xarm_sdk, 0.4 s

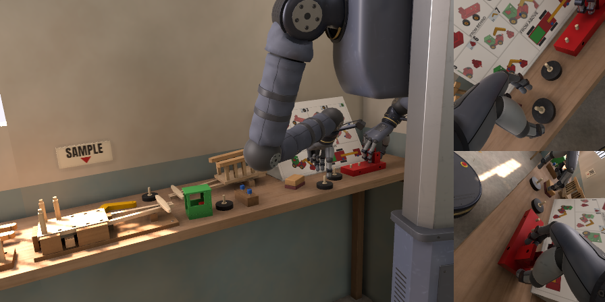R 580 -207 44, 20 8 -98, -37 93 0, 50, tips 15 14 124, 24 79 125, 6 79 125, -10 40 66, -22 39 59. L 425 48 58, 0 0 -100, -100 0 0, 71, tips 15 -4 125, 23 -89 125, 7 -90 125, -10 -40 66, -22 -39 59. Base. Camera -732 455 443, 97 -6 -24, -8 -99 -7
right.set_servo_cartesian([579.8, -207.3, 43.5, 179.8, 12.6, -158.4])
right.set_gripper_position(442)
right.move_thumb(14.9, 14.3, 124.3)
right.move_index(23.9, 79.2, 125.4)
right.move_middle(6.0, 79.2, 125.4)
right.move_ring(-9.7, 40.1, 66.5)
right.move_little(-21.6, 38.7, 59.4)
left.set_servo_cartesian([425.0, 48.1, 58.5, 179.8, 0.0, -90.0])
left.set_gripper_position(625)
left.move_thumb(14.7, -4.0, 124.5)
left.move_index(23.4, -89.3, 125.1)
left.move_middle(6.6, -89.9, 125.1)
left.move_ring(-9.8, -40.0, 65.8)
left.move_little(-21.6, -39.3, 59.3)
base.move(0.0, 0.0, 0.0)

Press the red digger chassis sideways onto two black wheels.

right.set_servo_cartesian([580.5, -207.3, 39.6, 180.0, 12.8, -158.4])
right.set_gripper_position(422)
right.move_thumb(15.0, 16.7, 124.3)
right.move_index(23.9, 77.3, 125.4)
right.move_middle(6.0, 77.2, 125.4)
right.move_ring(-9.8, 40.0, 66.9)
right.move_little(-21.4, 38.6, 60.0)
left.set_servo_cartesian([424.7, 47.8, 58.7, 179.8, 0.0, -90.0])
left.set_gripper_position(624)
left.move_thumb(14.8, -4.1, 124.5)
left.move_index(23.5, -89.2, 125.1)
left.move_middle(6.7, -90.6, 125.1)
left.move_ring(-9.8, -39.9, 65.4)
left.move_little(-21.4, -39.3, 59.3)
